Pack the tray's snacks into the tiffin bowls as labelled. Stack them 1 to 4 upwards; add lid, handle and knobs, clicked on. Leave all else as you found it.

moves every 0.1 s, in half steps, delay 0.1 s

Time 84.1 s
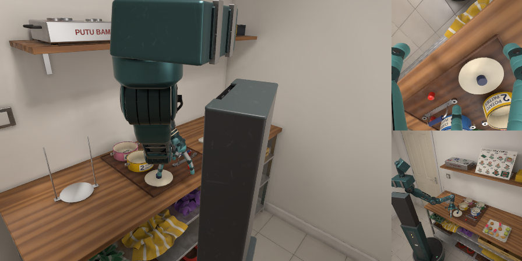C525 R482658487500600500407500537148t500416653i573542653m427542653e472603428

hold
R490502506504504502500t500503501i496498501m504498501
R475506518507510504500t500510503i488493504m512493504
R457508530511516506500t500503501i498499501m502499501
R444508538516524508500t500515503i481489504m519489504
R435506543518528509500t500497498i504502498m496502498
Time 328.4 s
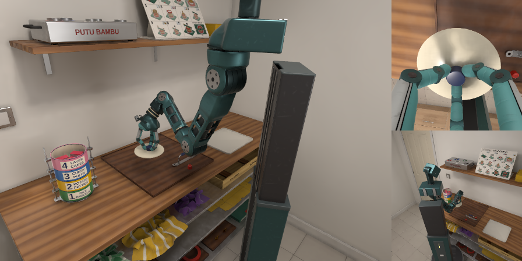C525 R447642510496599491594507534023t500481652i516509651m481511652e502621475

R426422528499514501500
R419428524500512500500
R411434515501510501500
R404442505501510501500
R402450493501508501500
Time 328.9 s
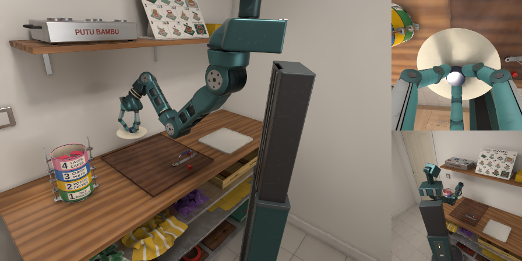C525 R423621516494599491597508522023t500481652i516509651m481511652e481604488

R400456481501506501500
R400462470501506501500
R401468460
R405476453501502501500
R408482447
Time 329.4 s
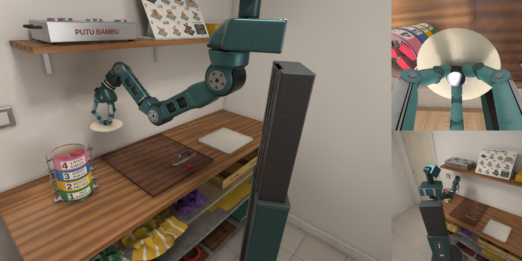C525 R396612507494599491598507518023t500481652i516509651m481511652e464589484

R415488443
R421494438
R428502433i477488486m527483483
R432508432
R445516436
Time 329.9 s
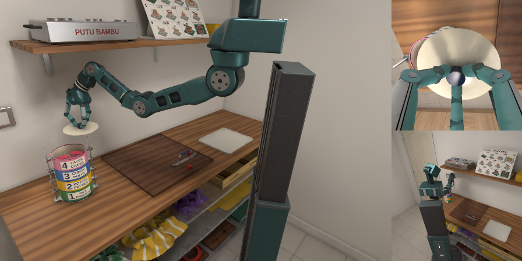C525 R375611491494599492598507518023t500481652i516509651m481511652e453578475

R461522443i477488486m527483483
R479532453i477488486m527483483
R490536462499498501500i477488486m527483483
R501540470i477488486m526483483
R506536480i477488486m526483483
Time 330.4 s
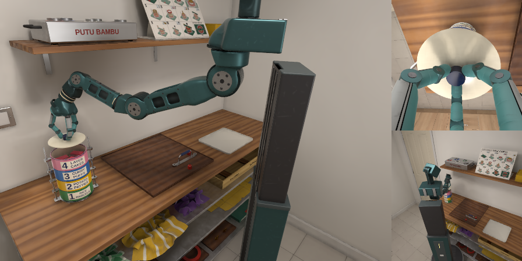C525 R369620478494599491598508519023t500481652i516509651m481511652e451580468

R506522489i477488486m526483483
Ri477488486m526483483
R501500499i477488486m526483483
Ri477488486m526483483
R500500500i477488486m526483483
R499510501500500497500i477488486m526483483
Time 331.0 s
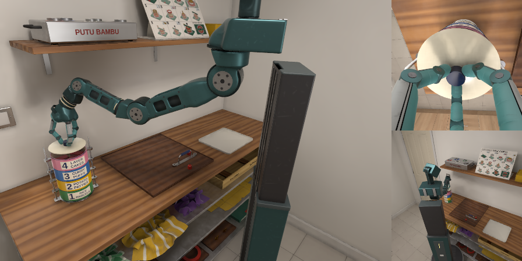C525 R370623477494599491598508519023t500481652i516509651m481511652e452582467

R497520503i477488486m526483483
R499524501499500499500i477488486m526483483
R500522503i477488486m526483483
R501522501t499521489i477488486m526483483
R501520501t500516492i482491490m521487488
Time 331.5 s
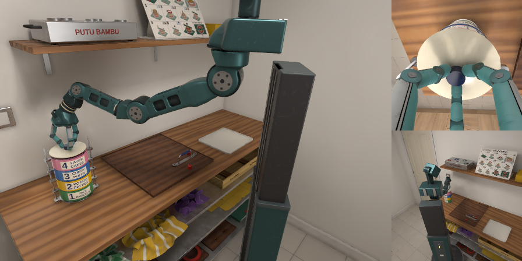C525 R369629477495599491598507519023t500481652i516509651m481511652e452582467

R501512499t500506498i494497497m507495497
Rt500499500i501500500m499500500
Rt500499500
R500506500t500498500i501501500m499501500
Rt500498499i502501500m499501499
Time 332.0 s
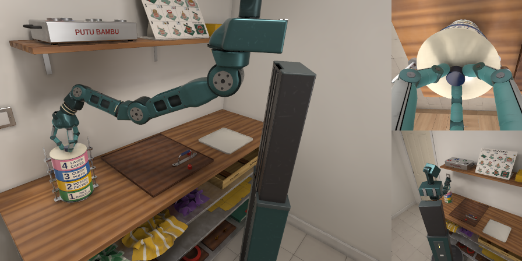C525 R369630477494599491598507519027t500478653i517510651m479512653e452582467

Rt500494500i506504501m496503500
Rt500493500i510506502m494504500
Ri511507502
Ri512507503
Ri511507503m501500500
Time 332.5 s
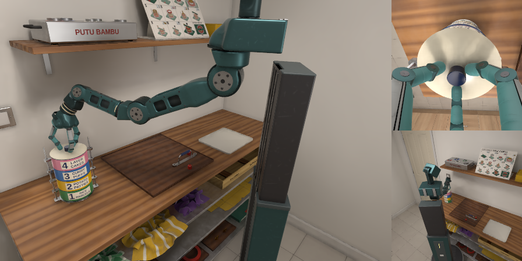C525 R369630477495599491598507519041t500471653i522513650m473516652e452582467

Ri511506503
hold
Ri509505504
Ri509505504
R501504501
R503482503
R501456504
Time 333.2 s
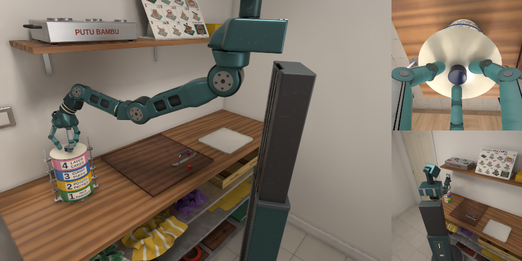C525 R369629477495599491598507519043t500471653i526515652m474515652e452582467

R506424506i499500500
R520410511503500503500i494496498
R551434528507500507500i493496498
R581476547508500509500
R593508557507500507500
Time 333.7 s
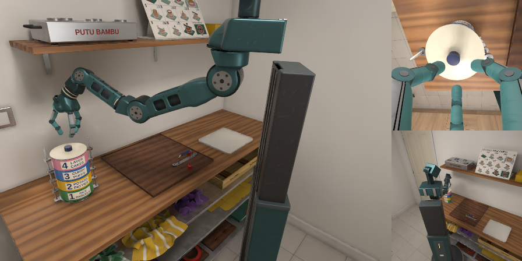C525 R374612480492599493598509519045t500470653i528516653m474515652e453584469

R595520561507498507500
R593526560507498504500i499499500
R593530557507498504500
R593532554508498503500
R592534553508498503500
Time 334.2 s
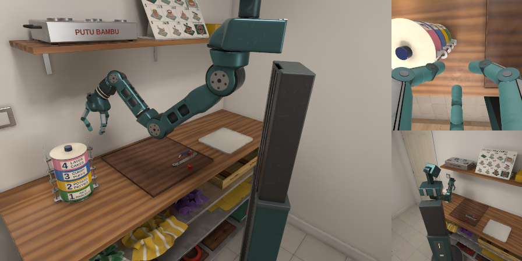C525 R401618498484599501597515521043t500471653i526515653m474515652e474606475

R590534554507498501500
R590536557507498501500
R589538555506498500500
R588540554506498500500
R586538553506498500500
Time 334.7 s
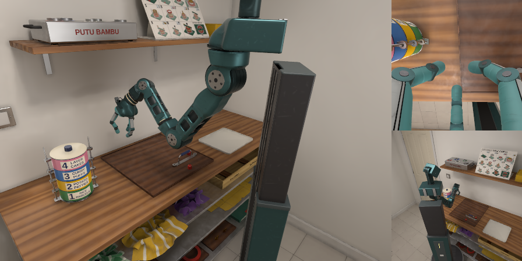C525 R423626511482598507596516524043t500471653i525515653m474515652e489614477

R589540553506498500500
R589540553504498499500
R588542554503498497500
R586542553503498497500
R586544553503498494500
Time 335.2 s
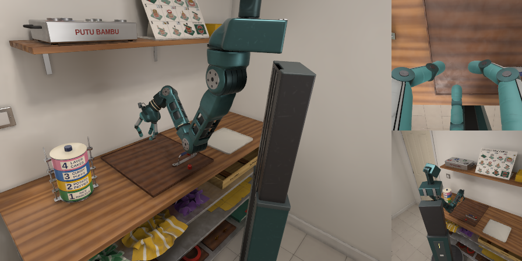C525 R449638527482598511595515527043t500471653i525515653m474515652e507621478

R586544553503496494500
R586544553500496494500
R586544553500498494500
R586544553500498494500
R585544551499498493500
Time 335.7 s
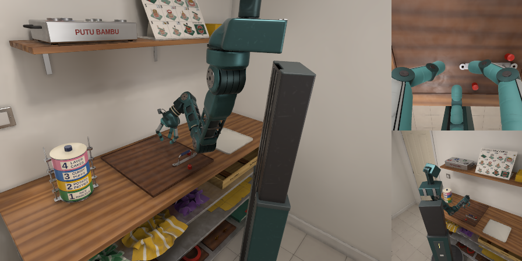C525 R473650541485598511595511529043t500471653i525515653m474515652e516621482

R580540550499498493500
R565532540499498496500
R548524528499498496500
R525512514
hold
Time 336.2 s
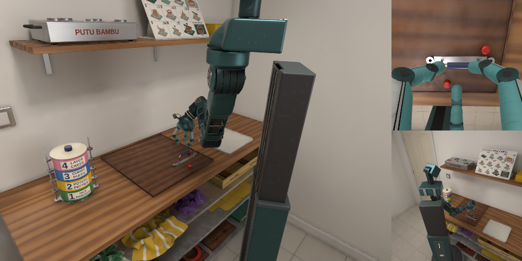C525 R490659551489599509595508531043t500471653i525515653m474515652e520618487

hold
R499500499
R500504500
R499522501500502500500
R497542500
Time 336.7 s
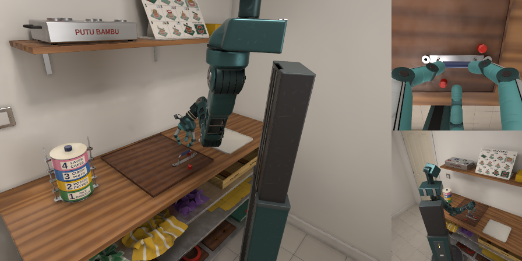C525 R491660552490599510595507531043t500471653i525515653m474515652e521618488

R499552499
R500552500
R500548500
R500542500
R500524500
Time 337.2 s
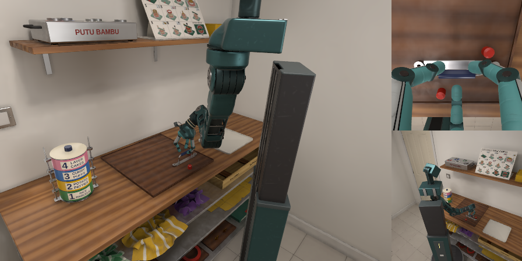C525 R491672552490599509595507530043t500471653i525515653m474515652e521619486

R500508500
hold
Rt500503500i497498500m502499500
Rt500505500i495497500m504498500
Rt500505500
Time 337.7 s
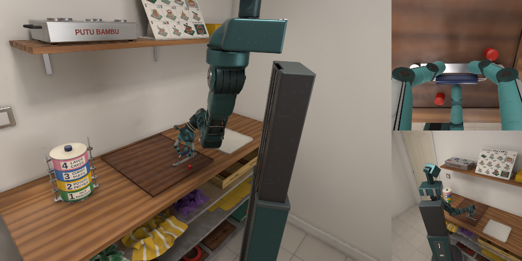C525 R491675552490599509595507530038t500473653i523513653m476514652e521619486

Rt500505500i495497500m504498500
Rt500505500i495497500m504498500
Rt500505500i495497500m504498500
Rt500505500i495497500m504498500
Rt500505500i495497500m504498500
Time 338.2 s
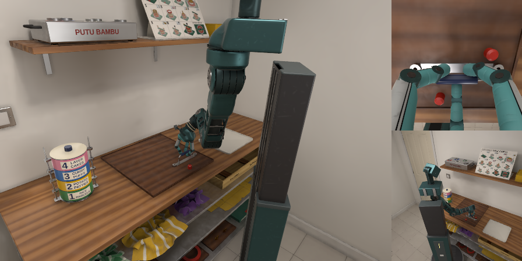C525 R491675552490599509595507530025t500480653i517510653m481511652e521619486

Rt500505500i495497500m504497500
Rt500506500i494497500m500500499
Rt500506499i494496499m500500499
Rt500506499i493496499
Rt500506500i493496499
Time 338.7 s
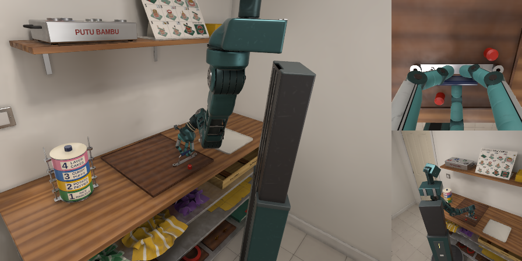C525 R491675552490599509595507530016t500487653i511506653m480512653e521619486

Rt500505500i494496499m501499500
Rt500506500
Rt500503498i496498497m504498498
Rt500504497i494497496m506496497
hold
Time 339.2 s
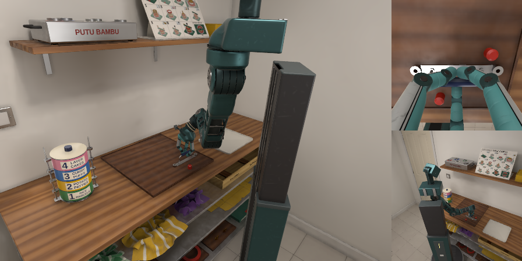C525 R491675552490599509595507530011t500491653i507504653m479512653e521619486

Rt500503498
hold
hold
R500474500
R500446500
R499420499
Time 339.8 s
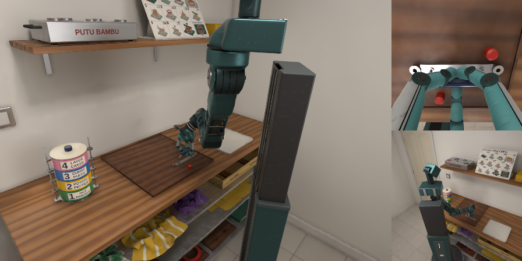C525 R491672552490599510595507530010t500492652i507504653m479512653e521619486

R493404499
R465408501500502500500
R435420503
R418434500499504499500
R411440498499504499500
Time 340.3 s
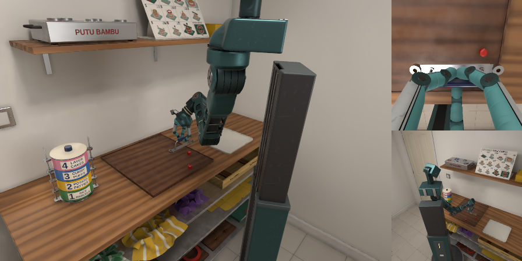C525 R481649552490599510595507529010t500492652i507504653m479512653e515615491

R407446494500504500500
R405448490500504500500
R407452486499504501500
R404456483499504501500
R402462479500504500500
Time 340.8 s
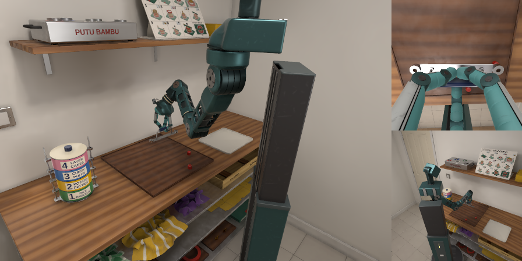C525 R456635550491599509596507525010t500492652i507504653m479512653e501609495

R401464474500504500500
R401468469500506500500
R404470466
R405472462500504500500
R405472459500504500500
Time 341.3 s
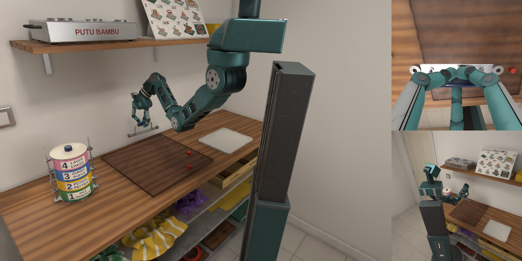C525 R430627542492599509598506521010t500492652i507504653m479512653e485601494

R405474456500504500500
R408476453499504501500
R411476447499504501500
R412474443500504500500
R414474439500504500500
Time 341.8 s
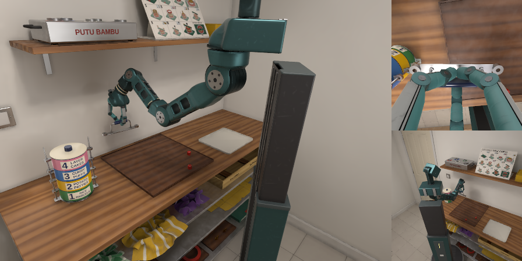C525 R407621531493599508598506518010t500492652i507504653m479512653e473594490

R418476435
R422476431501502501500
R428474428500504500500
R432474421
R439474416
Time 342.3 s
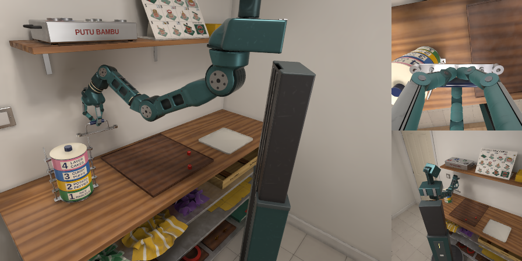C525 R383614511494599508599505514010t500492652i507504653m479512653e457582479

R449476409
R456476405499502501500
R469478401
R480482404
R492488421
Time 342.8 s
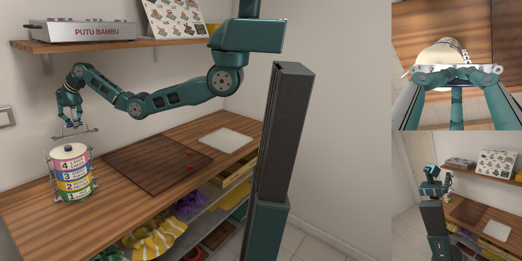C525 R371608485494599508599505513010t500492652i507504653m479512653e450579465

R499492445
R501496470
hold
hold
hold
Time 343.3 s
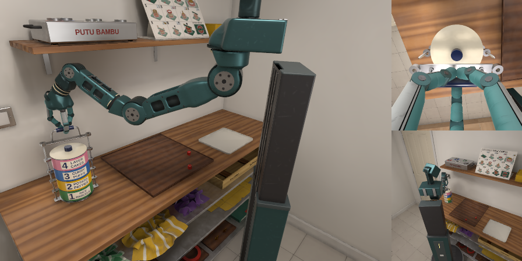C525 R371607475494599508599505513010t500492652i507504653m479512653e450580461

R489502514499498496500
R479504524
R483510520500498497500
R494516508
R501518501500500500500
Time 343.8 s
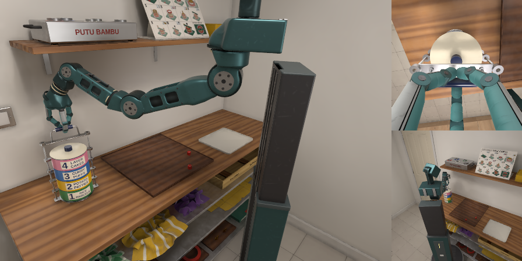C525 R368609479496600507599503515010t500492652i507504653m479512653e448575463

R501520499
R501522499
R501522499
R500522500
R500520500
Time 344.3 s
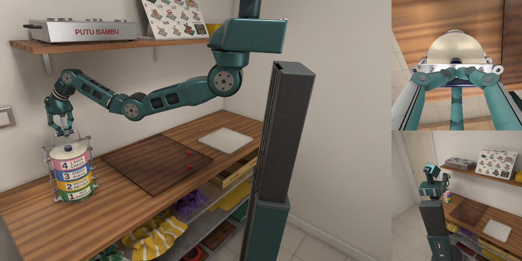C525 R368614479496600507599503514010t500492652i507504653m479512653e449578463

R500512500
hold
hold
hold
Rt500497500i501501499m503498499
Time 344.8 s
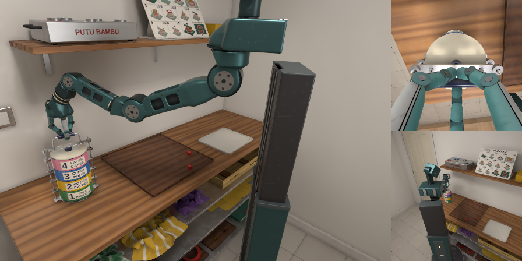C525 R368617479496600507599503514010t500492652i507504653m480512653e449579463

R500500500t500486501i512507500m498501500
Rt500479501i519511500m495503500
Rt500481500i519511500m494504500
Rt500490500i512507500
Ri505503500
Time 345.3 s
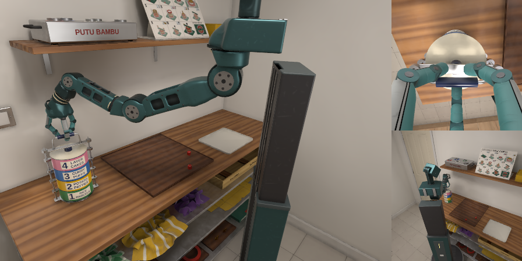C525 R368617479496600507599503514040t500471653i524514652m475514653e449579463

hold
hold
hold
R500474500
R506450503t500501500m501500500
R531446514503500506500i499499500m501499500
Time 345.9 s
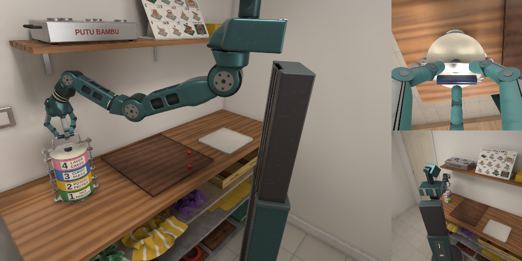C525 R368611479496600507599503514044t500470653i526515652m473515653e448577463

R561462527506498511500t500501500m502499500
R583488538504498513500t500504499i496498499m504498499
R595514547506498511500t500501500i499499500m501499500
R596532548504498510500
R595540547503498508500i500500501
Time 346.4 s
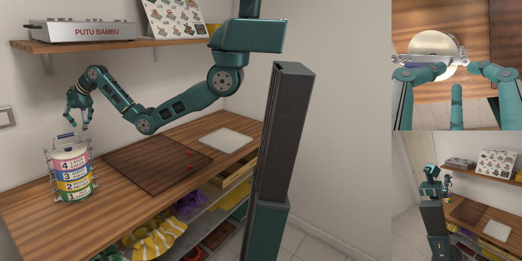C525 R386608488485598512598513516039t500473652i524514652m476514652e459593466

R593544545504498507500
R595546544504498507500t500501500m501499500
R593544543503496506500
R592544541501496504500i499499500
R592546541501498504500t500501500
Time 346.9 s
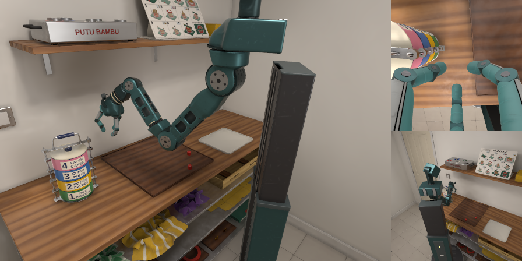C525 R413621501477596514596520520038t500473653i524514653m477513652e484614471

R592548541501498504500
R590546540500498503500t500501500
R590546537500498503500t500501500i499499500m501499500
R592548536499496501500
R592548536499496501500t500501500
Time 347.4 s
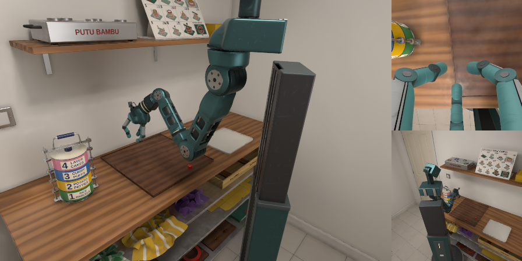C525 R438633511472595514594524522035t500474653i522513653m478513652e505624468

R592548536497498500500
R590550534496498499500t500501500i499499500m501499500
R589550533496496499500
R590550531494496497500
R590550531493498499500
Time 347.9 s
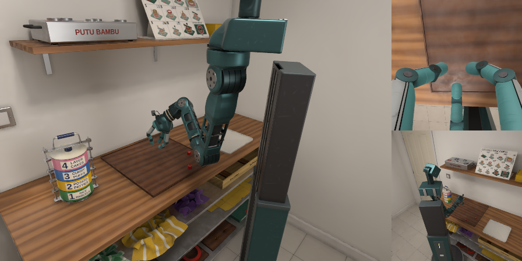C525 R463647520472595509594525524033t500475653i521512653m479512652e517627465

R590554529492498497500
R590554529493498496500
R590554529492496494500
R589552527492496494500
R585552526492498494500
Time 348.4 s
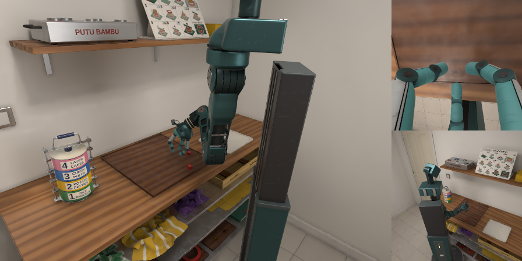C525 R485660527473596502594525525033t500475653i521512653m479512652e523627466

R571544520493500496500
R552532516494498497500
R528516509
hold
hold
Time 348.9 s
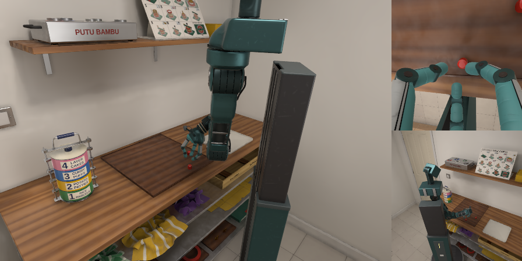C525 R499668531475597497594525525033t500475653i521512653m479512652e527625472

hold
hold
R500522500
R500544500
R500554500
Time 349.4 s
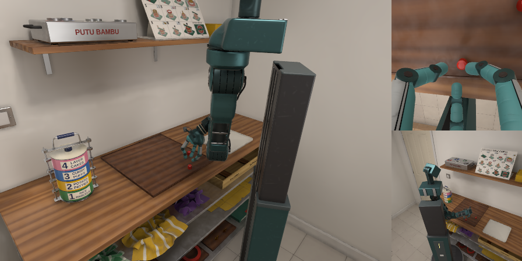C525 R499673531476597497594524525033t500475653i521512653m479512652e527625471

R500554500
R500550500
R500542500
R500524500
R500508500
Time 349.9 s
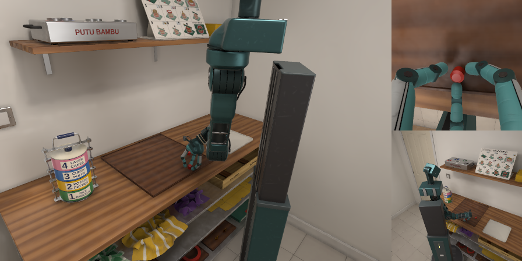C525 R499684531475597497594525525032t500475653i521512652m480512652e527625472

hold
Rt500503500i498499500m501500501
Rt500505500i496498500m503498501
Rt500505500
Rt500505500i496498500m503498501
R499504499t500505500i496498500m503498501
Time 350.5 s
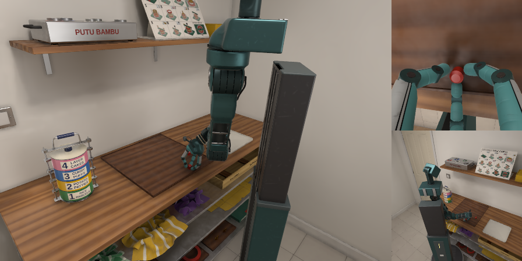C525 R499684531476597497594524525024t500480653i518510652m483510652e527625472

Rt500505500i496498500m503498501
Rt500501500i499500500m500500501
Rt500514493i483490490m516491491
Rt500527483i468481475m531482476
Rt500535474i459476461m540477462
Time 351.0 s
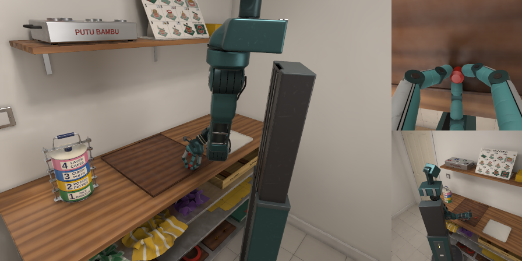C525 R499685531476597497594524525016t500485652i515508652m486508651e527625472

Rt500533476
Ri461477463m538478464
hold
Rt500531478
hold
R500496500
R500478500
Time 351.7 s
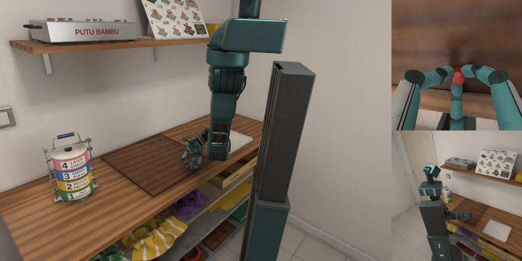C525 R499685531476597497594524525014t500486651i514508651m487508651e527625471

R499456499499502499500
R492434497499504499500
R476424493
R451440481500498500500
R425460470500490500500
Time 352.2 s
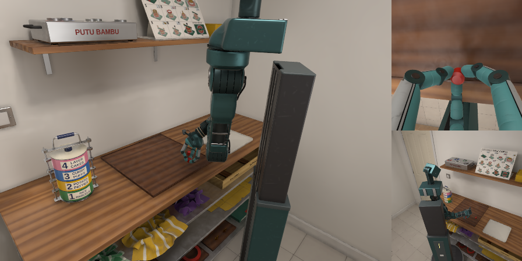C525 R495670530476597497594524523014t500486651i514508651m487508651e525626469

R412470466499486501500
R411472467499486501500
R412470469501486501500
R414468467501486501500
R415468466499486501500
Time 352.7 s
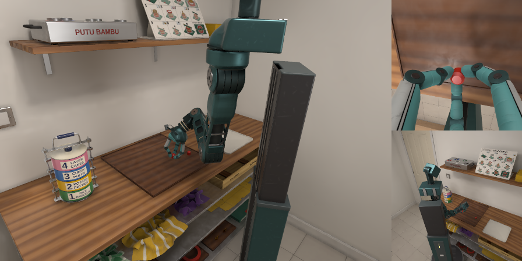C525 R474662522477597495591523533014t500486651i514508651m487508651e520626468

R419470467499486501500
R435478474499490501500
R455486480499494501500
R477492489501496501500i460478463m538479464
R494496497501498501500i460478463m538479464
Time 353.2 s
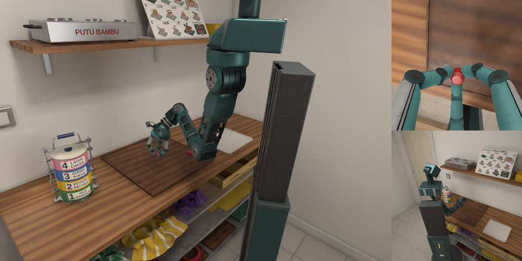C525 R455656513478597492587524543014t500486651i514508651m487508651e512625470

Ri460478463m538479464
Ri460478463m538480465
R500502500i460478463m538480465
R500512500i460478463m538480465e500508500
R500526500m538480464e500524500
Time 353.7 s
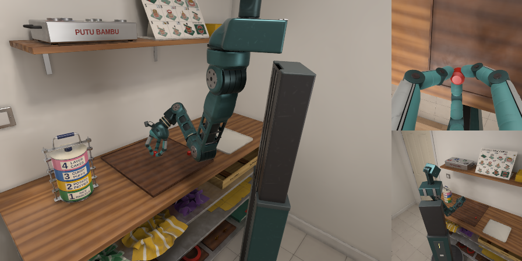C525 R455656513477597492587524543014t500486651i514508651m487508651e512625470

R500542500m539480464e500538500
R500550500i460478462m539480464e501544499
R500550500i460478463m538480465e501544499
R500542500i460478463m538480465e500542500
R500528500i460478463m539480465e499540504
